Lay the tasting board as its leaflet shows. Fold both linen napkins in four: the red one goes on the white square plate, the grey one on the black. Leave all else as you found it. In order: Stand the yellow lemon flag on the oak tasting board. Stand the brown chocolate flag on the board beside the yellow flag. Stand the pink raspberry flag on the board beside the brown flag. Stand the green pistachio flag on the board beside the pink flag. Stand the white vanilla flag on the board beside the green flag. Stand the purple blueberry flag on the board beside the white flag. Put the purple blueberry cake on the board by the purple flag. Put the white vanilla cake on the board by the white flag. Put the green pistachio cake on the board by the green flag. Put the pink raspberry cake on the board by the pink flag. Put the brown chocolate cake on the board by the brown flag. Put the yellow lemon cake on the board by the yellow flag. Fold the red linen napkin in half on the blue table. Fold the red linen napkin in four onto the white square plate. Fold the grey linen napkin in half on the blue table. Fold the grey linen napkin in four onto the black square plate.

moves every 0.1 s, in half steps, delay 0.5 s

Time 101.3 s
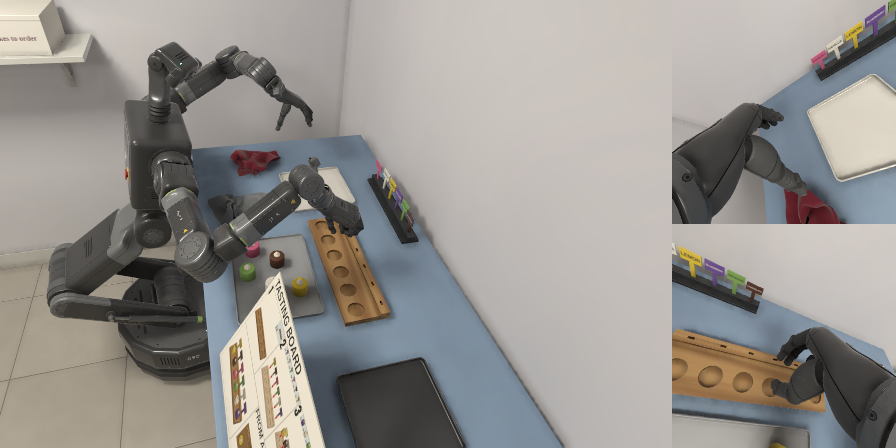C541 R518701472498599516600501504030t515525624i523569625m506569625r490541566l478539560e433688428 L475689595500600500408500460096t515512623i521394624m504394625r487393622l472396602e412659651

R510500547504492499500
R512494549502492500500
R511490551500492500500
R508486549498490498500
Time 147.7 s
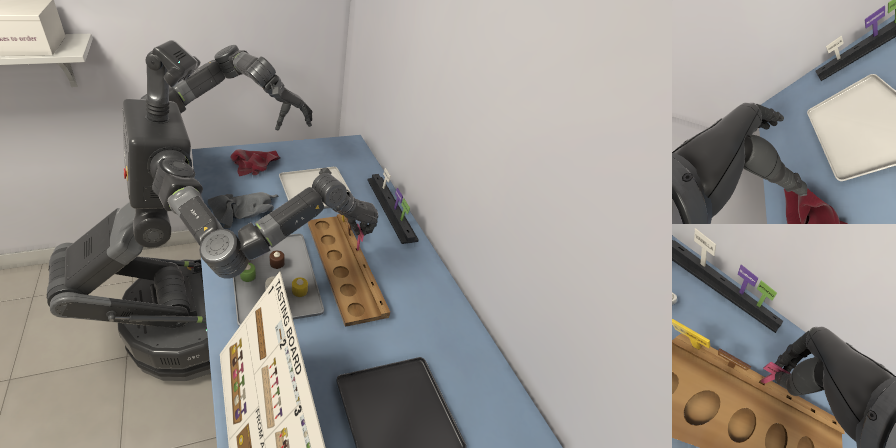C541 R532713487505600508595493530000t513538624i522552626m505551625r490543556l478542551e445692436 L475689595500600500408500460096t515512623i521394624m504394625r487393622l472396602e412658651

R496496501
R496492501
R496492501
hold
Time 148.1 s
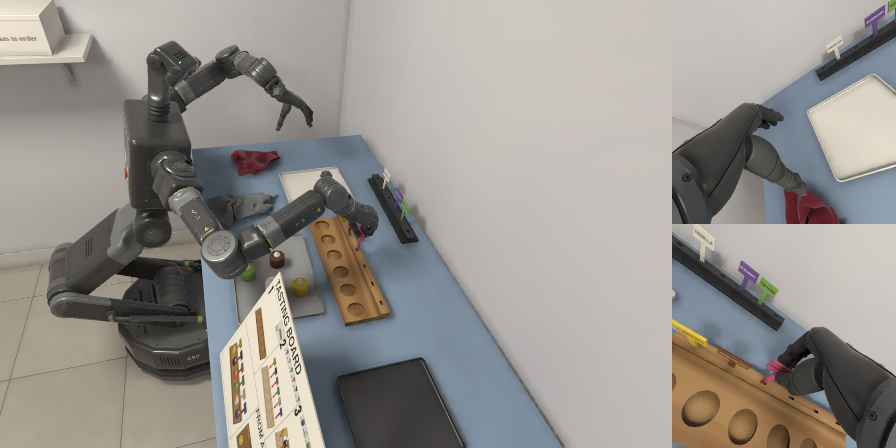C541 R533715487504600508595494530000t513538624i522552626m505552625r490543556l478542551e445693436 L475689594500600500408500460096t515512623i521394624m504394625r487393622l472396602e412659651

R496494501
hold
hold
hold
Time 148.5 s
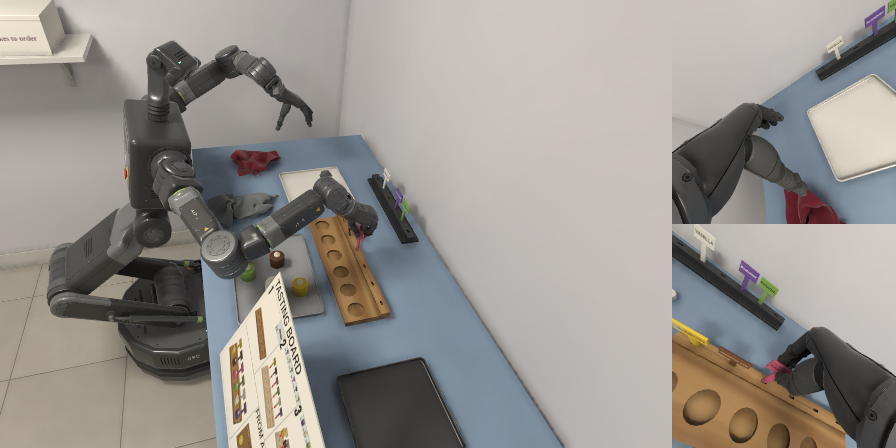C541 R532715487504600508595494530000t513538624i522552626m505552626r490543556l478542551e445693436 L475689594500600500408500460096t515512623i521394624m504394625r487393622l472396602e412659651

R496500501
R496504501
R496506501
R498506500
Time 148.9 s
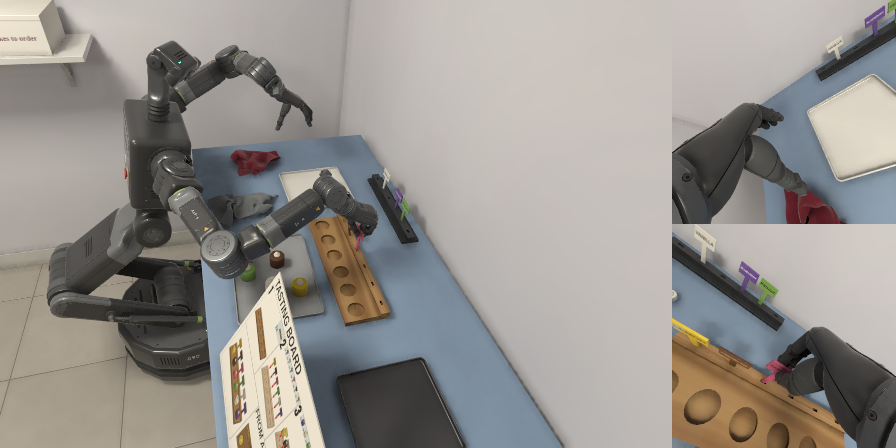C541 R532714486504600508595494530000t513538624i522552626m505552626r490543556l478542551e445692436 L475689594500600500408500460096t515512623i521394624m504394625r487393622l472396602e412658651

hold
hold
Rt503519493i499489495
hold
hold
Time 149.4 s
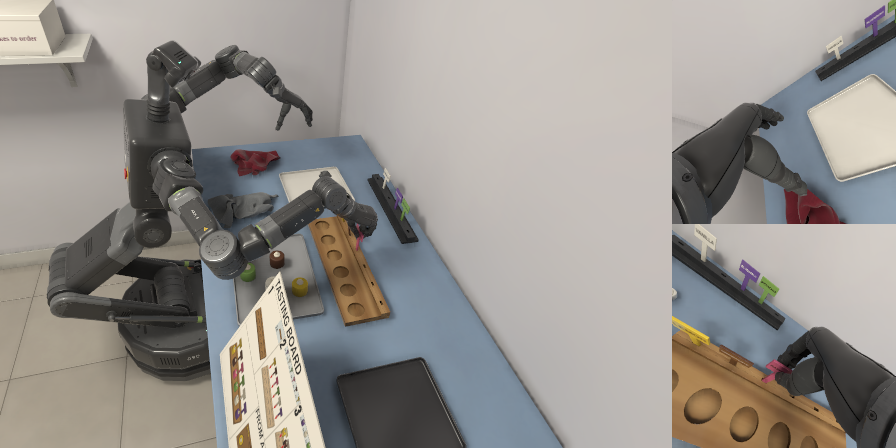C541 R532715486504600508595494530000t513538624i522552626m505552626r490543556l478542551e444692435 L475689594500600500408500460096t515512623i521394624m504394625r487393622l472396602e412658651

R498502502
R496506502
R496510501
R498508500
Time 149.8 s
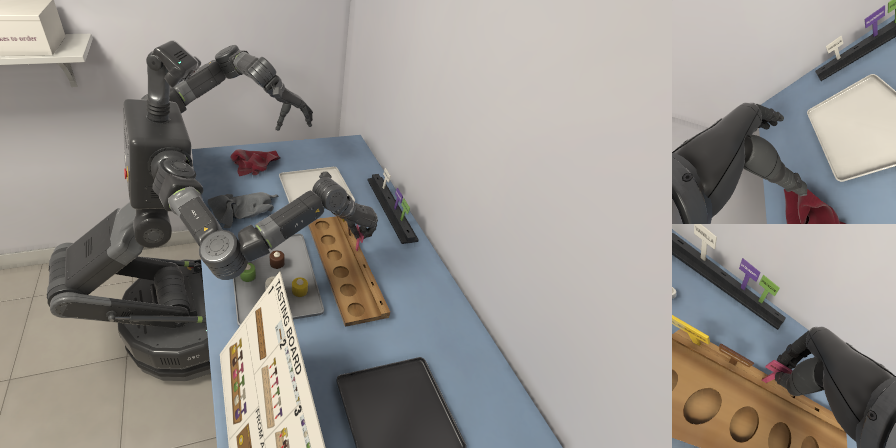C541 R532716486504600508595494530000t513538624i524551625m505552626r490543556l478542551e444693435 L475689594500600500408500460096t515512623i521394624m504394625r487393622l472396602e412658651

hold
hold
hold
Rt503515495i497492497m500493497
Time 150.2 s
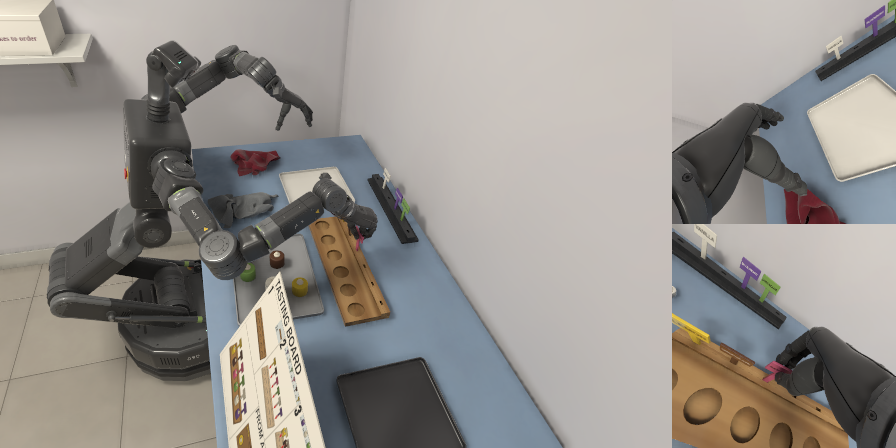C541 R532717486504600508595494530000t513538624i524550625m505552626r490543556l478542551e444693435 L475689594500600500408500460096t515512623i521394624m504394625r487393622l472396602e412658651

Rt501505499i499497499m500497499
Rt500499500i500501500m500501500
Rt500499500
Rt500499500i500502500m500502500
Rt500498500i500502500m500502500
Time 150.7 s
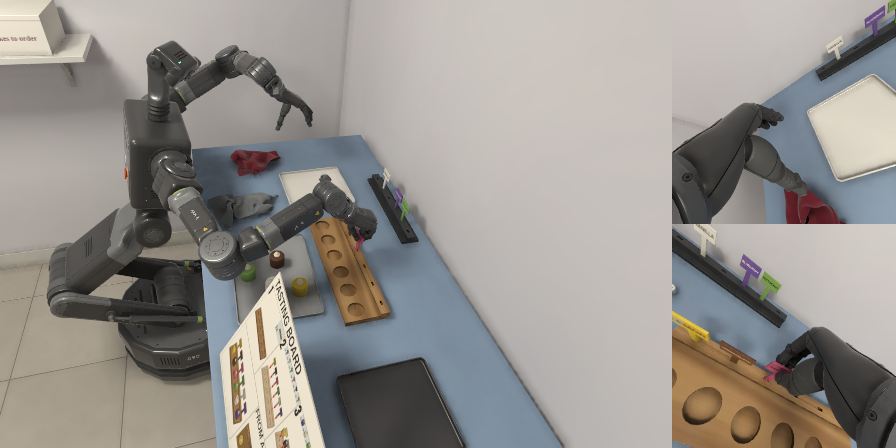C541 R532718486504600508595494530000t513538624i524550625m505552626r490543556l478542551e443693435 L475689594500600500408500460096t515512623i521394624m504394625r487393622l472396602e412658651

Rt501495500i500507500m500507500r500499501l500499501
Rt501490500i500513500m500512500r500499502l500500503
Rt501492500i500512500m501511499r500498506l500499504
Rt501496500r500499504l501498506
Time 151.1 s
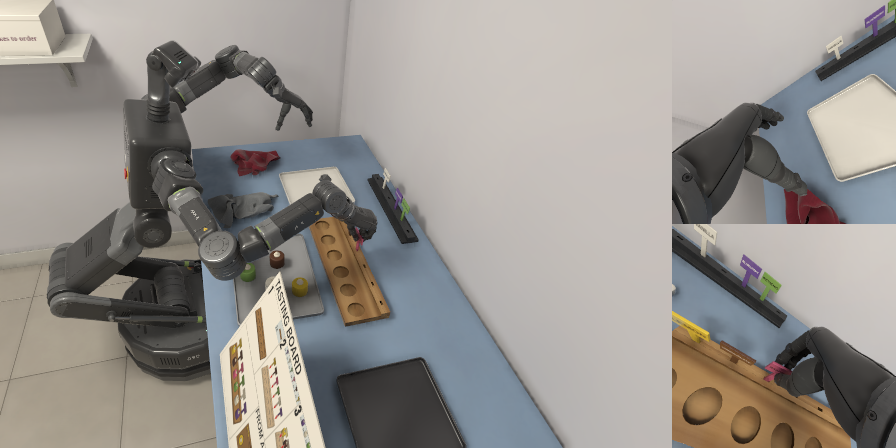C541 R532718486504600508595494530002t513535625i524552625m505553626r490543556l478542551e443693435 L475689594500600500408500460096t515512623i521394624m504394625r487393622l472396602e412658651

hold
Ri499501500r500498503l500500502
Rr500498503l500500502
Rr500499503
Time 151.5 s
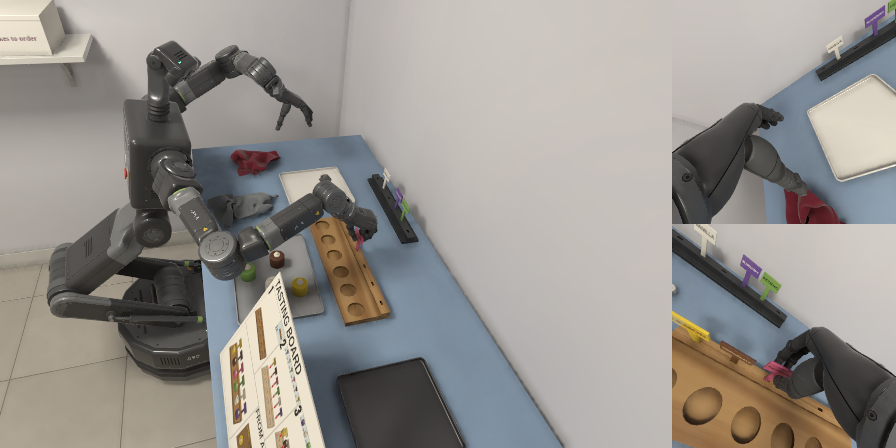C541 R532718486504600508595494530015t514530625i524559625m505561626r490542557l478542552e443693435 L475689594500600500408500460096t515512623i521394624m504394625r487393622l472396602e412658651

hold
Rr500501501l501499501
Rr500501501
R496494501r500501501
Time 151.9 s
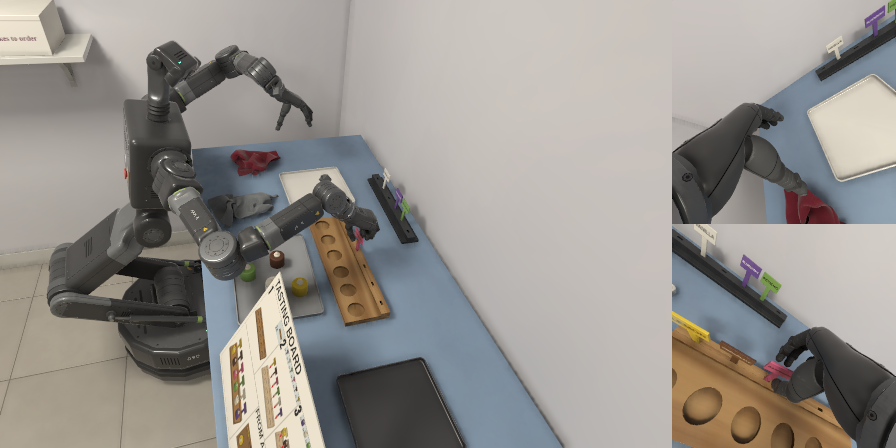C541 R532718486504600508595494530026t514526625i524567625m506567625r490540562l478540558e443693435 L475689594500600500408500460096t515512623i521394624m504394625r487393622l472396602e412658651

R496476501
R496456501
R498444502
R501448504
R510466515
R522486527498500502500
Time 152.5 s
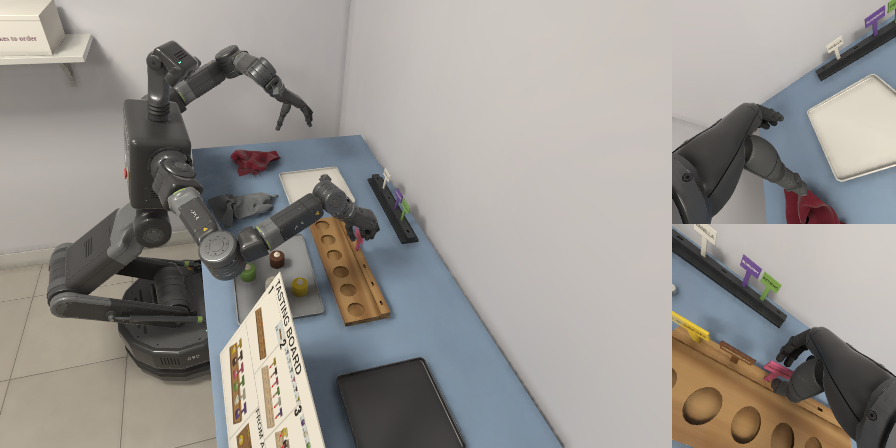C541 R532718486504600508595494530026t514526625i523567625m506567625r490540566l479539560e443693435 L475689594500600500408500460096t515512623i521394624m504394625r487393622l472396602e412658651

R533496538498502502500
R540496545496502501500e549504548
R545496551496502501500
R549494554496502501500
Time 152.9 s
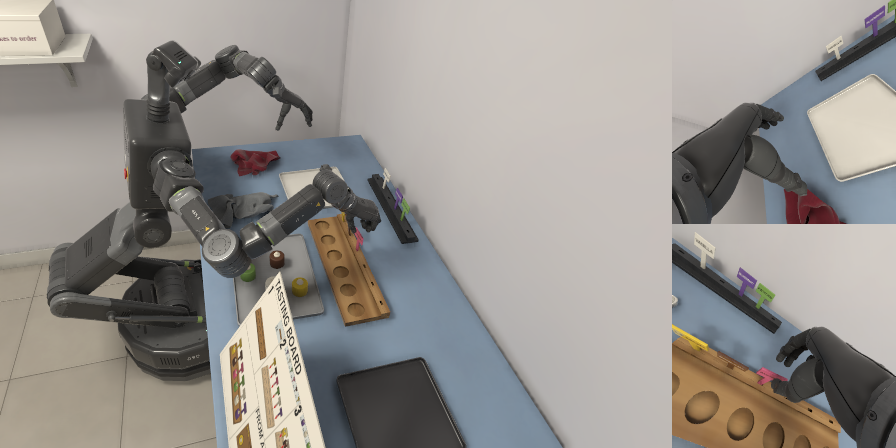C541 R532709487504600508595494530026t514526625i523567625m506567625r490540566l479539560e446692437 L475689594500600500408500460096t515512623i521394624m504394625r487393622l472396602e412658651

R552498558496502501500
R554496560496502501500
R554496560496502501500
R554494560
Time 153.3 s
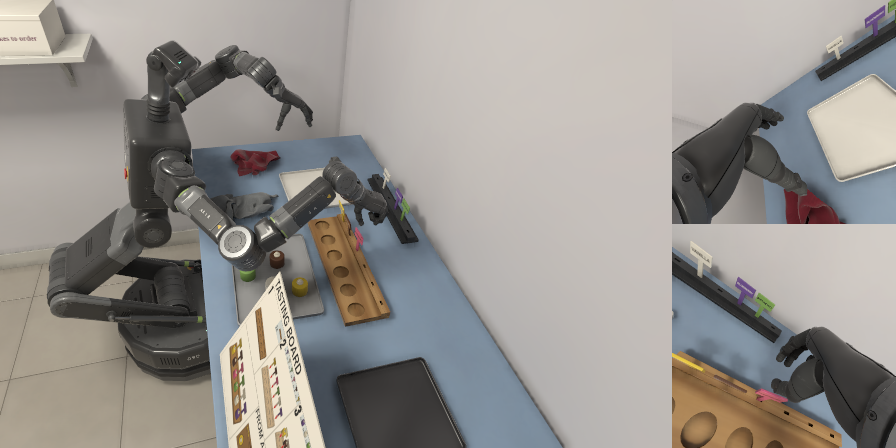C541 R539708493502600507595496529026t514526625i523567625m506567625r490540566l479539560e455694445 L475689594500600500408500460096t515512623i521394624m504394625r487393622l472396602e412658651

R552496558496502499500
R552496556496502499500
R547496552496502499500
R542496547
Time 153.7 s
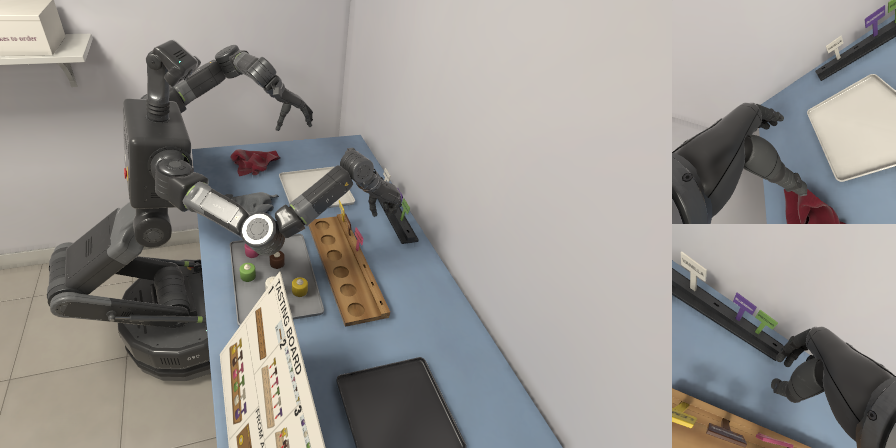C541 R550707505501600504596498528026t514526625i523567625m506567625r490540566l479539560e466694459 L475689595500600500408500460096t515512623i521394624m504394625r487393622l472396602e412658651

R538496541498502500500
R530496532
R517496520498502498500
hold
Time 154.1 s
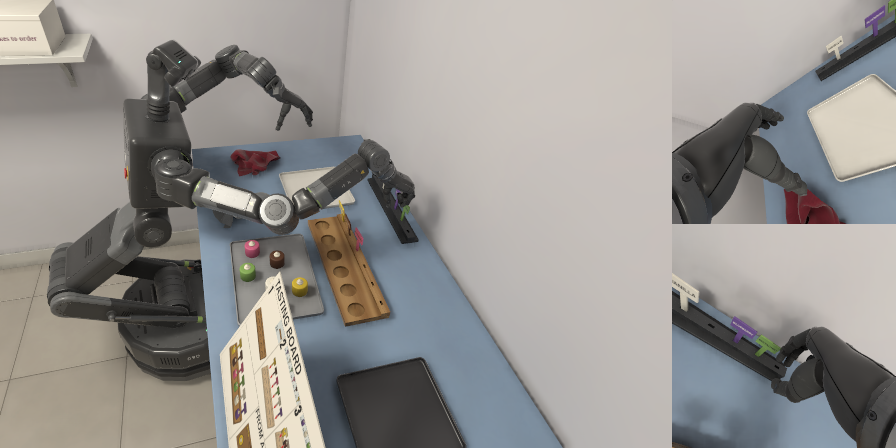C541 R562707516500600502596499527026t514526625i523567625m506567625r490540566l479539560e474690476 L475689594500600500408500460096t515512623i521394624m504394625r487393622l472396602e412658651

hold
hold
hold
hold
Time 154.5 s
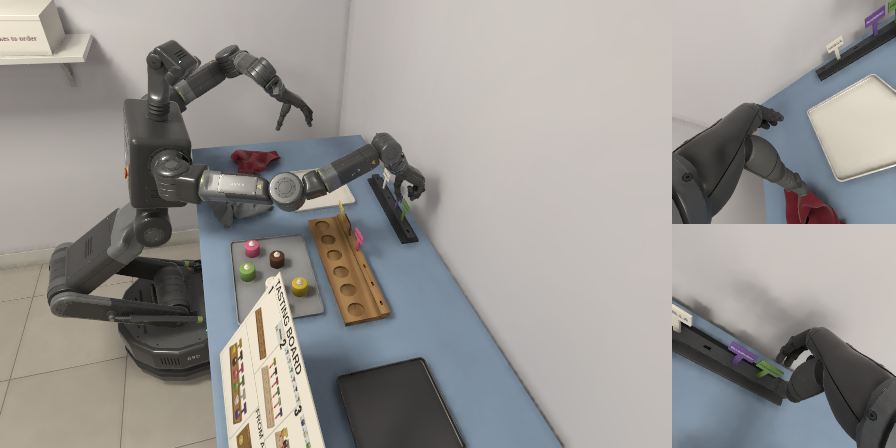C541 R570707525499600501596501526026t514526625i523567625m506567625r490540566l479539560e478684493 L475689595500600500408500460096t515512623i521394624m504394625r487393622l472396602e412658651

R494498503
hold
hold
hold
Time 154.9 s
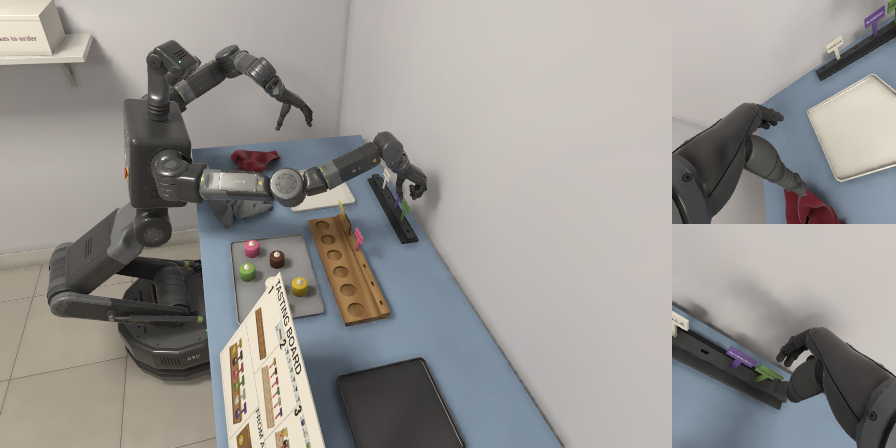C541 R571707525500600500597500526026t514526625i523567625m506567625r490540566l479539560e478683494 L475689594500600500408500460096t515512623i521394624m504394625r487393622l472396602e412658651

R494506503
R494518503
R496528501
R496530501
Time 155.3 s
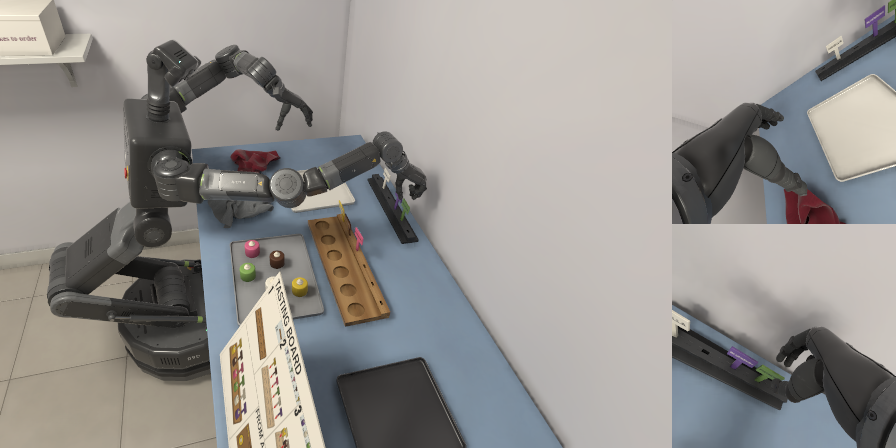C541 R571707526500600500597500526026t514526625i523567625m506567625r490540566l479539560e478683494 L475689594500600500408500460096t515512623i521394624m504394625r487393622l472396602e412658651

R496528501
R496522501
R496512501
hold
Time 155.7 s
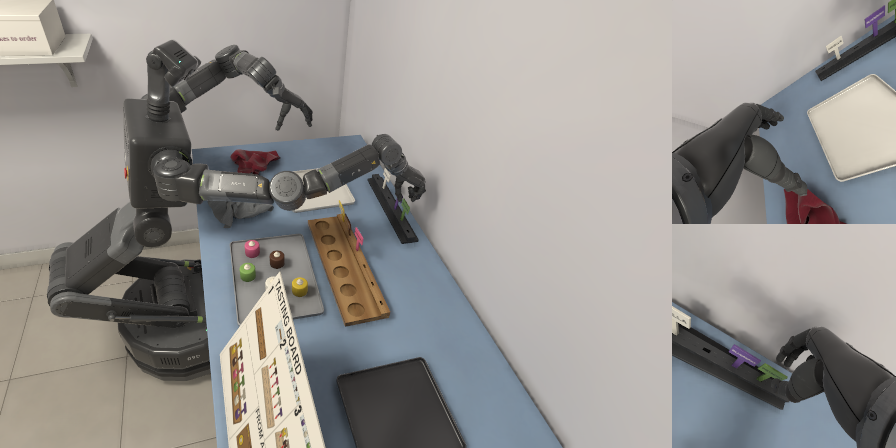C541 R571710526500600500597500526026t514526625i523567625m506567625r490540566l479539560e478685493 L475689594500600500408500460096t515512623i521394624m504394625r487393622l472396602e412658651

hold
Rt501504500i500497500m500498500
Rt501506500i500495500m500495500
Rt500506500i500495500
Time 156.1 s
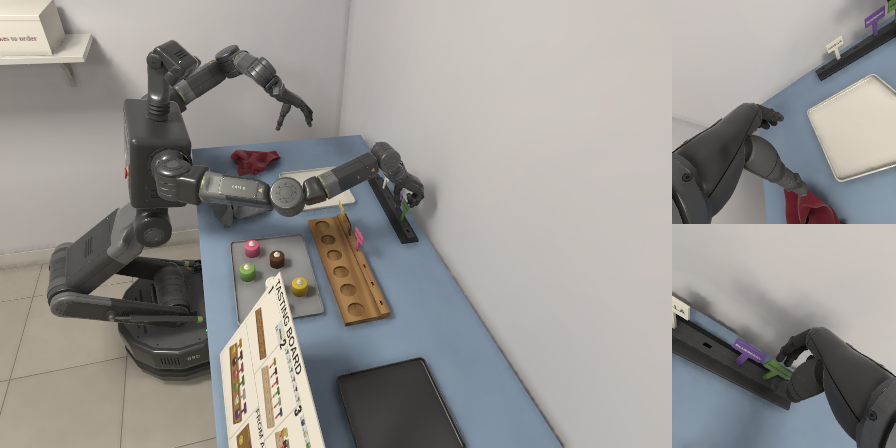C541 R571716526500600500597500526026t514526625i523567625m506567625r490540566l479539560e478689491 L475689594500600500408500460096t515512623i521394624m504394625r487393622l472396602e412658651

Rt500506500i500495500m500495500
Rt500505500i500495500m500495500
Rt500505500i500495500m500495500
Rt500505500i500495500m500495500
Rt500505500i500494500m500495500
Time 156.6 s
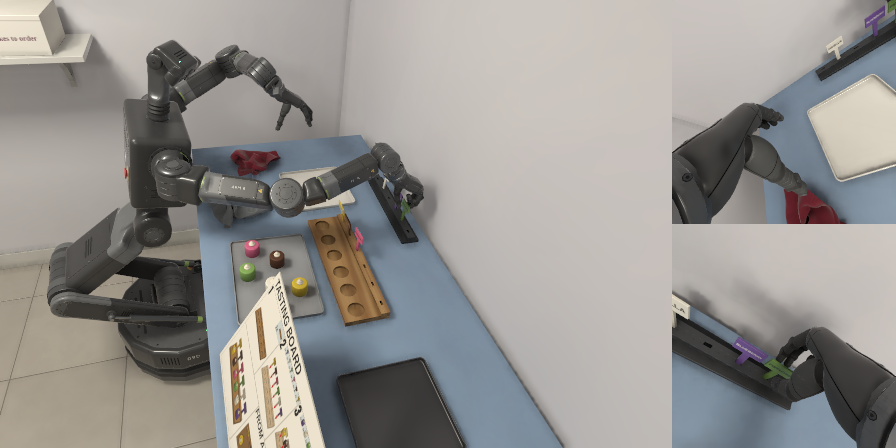C541 R571716526500600500597500526020t515529625i523564625m506565625r490540566l479539560e478690491 L475689594500600500408500460096t515512623i521394624m504394625r487393622l472396602e412658651

Rt500506500i500494500m500495500
Rt500503499i500498499m500500499
Rt501510496i499496498m500497498r500500499l500500499
R496498501t502518493i498493497m500493496r500500497l501500497
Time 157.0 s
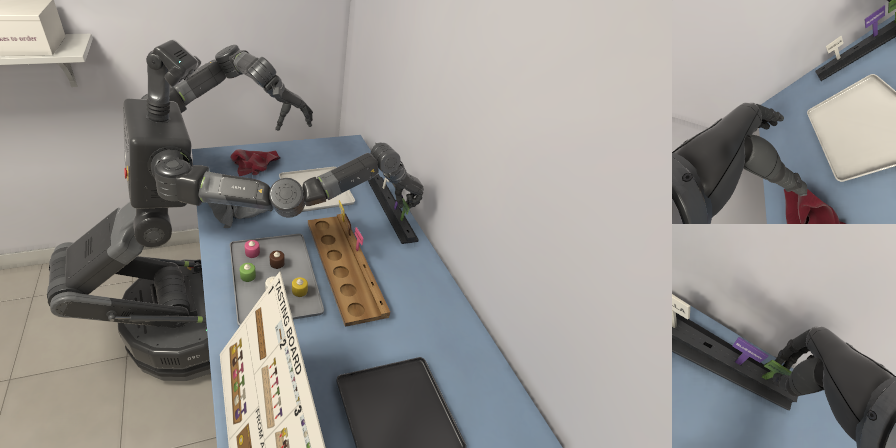C541 R571716526500600500597500526007t515536625i523558626m506559625r490540566l479539560e478690491 L475689594500600500408500460096t515512623i521394624m504394625r487393622l472396602e412658651

Rt502522491i498490496m499490495
Rr500500497l501500497
Rr500500497l501500497
Ri497490496
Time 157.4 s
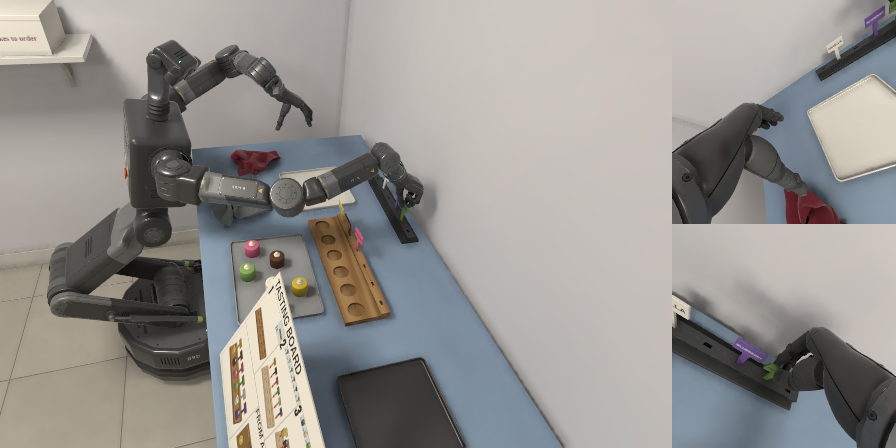C541 R571716526500600500597500526001t515538626i524554626m506555626r490540566l479539560e478689491 L475689594500600500408500460096t515512623i521394624m504394625r487393622l472396602e412658651

Rr500500497l500500498
R496494501
R496486501t503520492r500501497l500501498
R496474501
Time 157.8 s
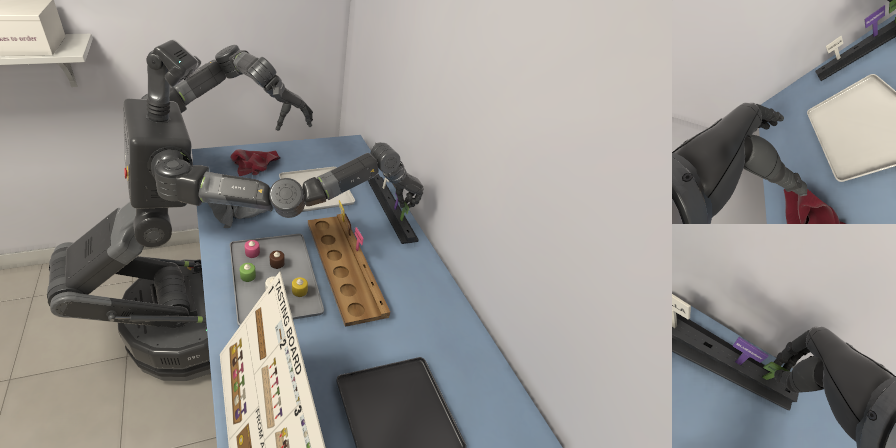C541 R571716526500600500597500526000t515541624i524554626m505555625r490540563l479539557e478690491 L475689594500600500408500460096t515512623i521394624m504394625r487393622l472396602e412658651

R496464501
R496458501r499501499l500501499
R496460501
R496466501
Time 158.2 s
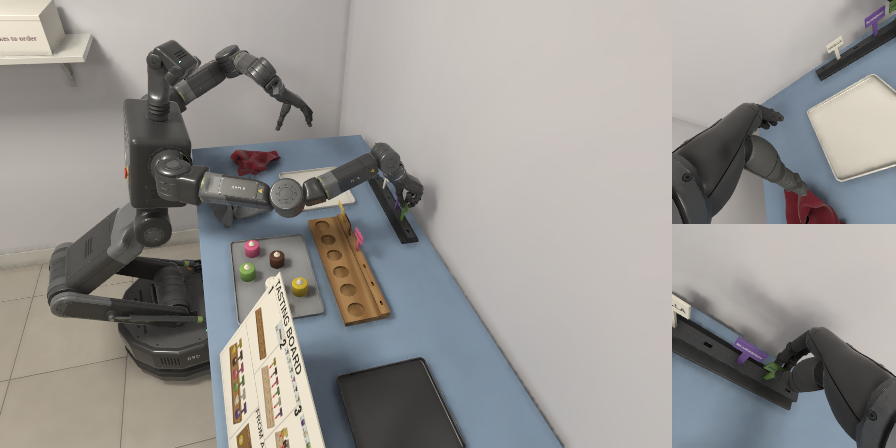C541 R571716526500600500597500526000t515541624i524554626m505555625r490540559l479539554e478690491 L475689594500600500408500460096t515512623i521394624m504394625r487393622l472396602e412658651

R496480502r500501499l500501499
hold
hold
hold
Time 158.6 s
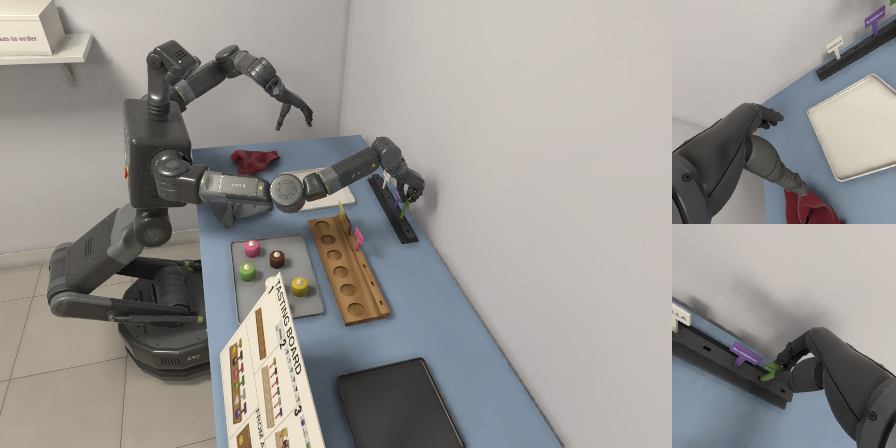C541 R570710526500600500597500526000t515541624i524554626m505555625r490541557l479540552e478686492 L475689594500600500408500460096t515512623i521394624m504394625r487393622l472396602e412658651

R496496501
hold
R496496499
hold
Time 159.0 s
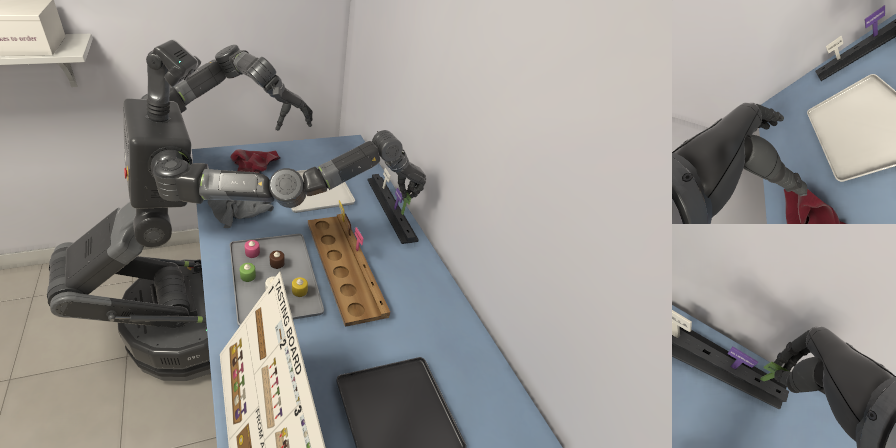C541 R570706526500600500597500526000t515541624i524554626m505555625r490542556l478542551e478683494 L475689594500600500408500460096t515512623i521394624m504394625r487393622l472396602e412658651

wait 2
R488496485e497502478
R478494469i497489496r500501500
R472494453
R467494450502500498500
R464496444
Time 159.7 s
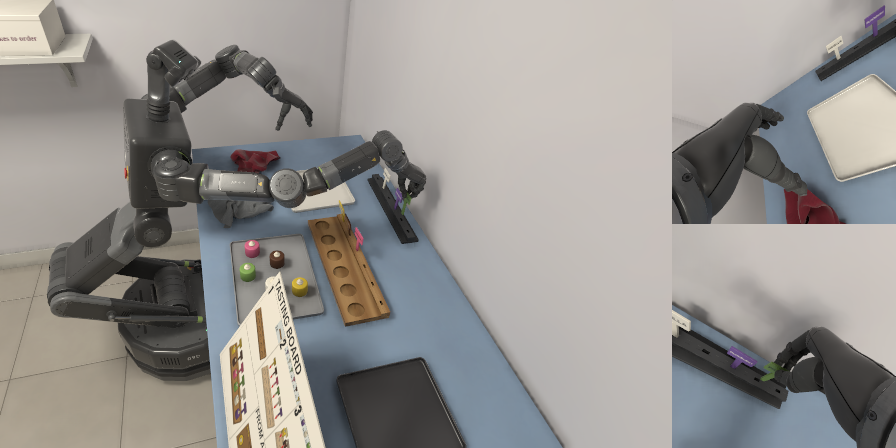C541 R570706526500600500597500526000t515541624i524554626m505555625r490542556l478542551e478683494 L475689594500600500408500460096t515512623i521394624m504394625r487393622l472396602e412658651

R460494439
R457494433500500500500
R457494431
R456494427500502498500
